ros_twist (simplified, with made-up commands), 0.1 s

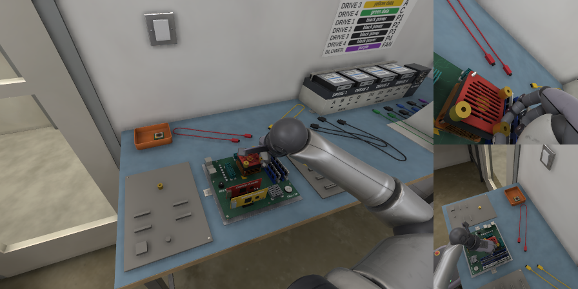R 392 -354 58, -1 0 -100, 82 -57 -1, 4, tips 15 27 90, 16 50 91, 6 37 57, -8 34 51. Base. Head -30 42. Camera 122 -45 474, 64 -37 -67, -50 -87 0

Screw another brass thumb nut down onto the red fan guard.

twist: {linear: {x: -0.010, y: 0.000, z: 0.003}, angular: {x: -0.01, y: 0.02, z: -2.11}}
gripper: {position: 0.000}
thumb: {thumb_x: -0.001, thumb_y: 0.004, thumb_z: -0.012}
index: {index_x: 0.001, index_y: -0.010, index_z: -0.012}
middle: {middle_x: 0.000, middle_y: 0.000, middle_z: 0.000}
ring: {ring_x: 0.000, ring_y: 0.000, ring_z: -0.011}
cmd_vel: {linear: {x: 0.000, y: 0.000}, angular: {z: 0.00}}
head: {pan: 0.00, tilt: 0.00}
